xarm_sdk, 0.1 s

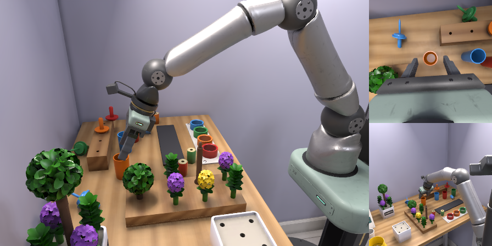R 696 -6 93, 44 0 -90, -1 -100 0, 66. Base. Camera 648 626 462, -17 -89 -43, -98 18 1
arm.set_servo_cartesian([695.8, -5.9, 93.4, -180.0, -26.1, -0.5])
arm.set_gripper_position(511)
base.move(0.0, 0.0, 0.0)

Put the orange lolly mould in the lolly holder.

arm.set_servo_cartesian([696.8, -6.1, 91.4, -180.0, -26.1, -0.5])
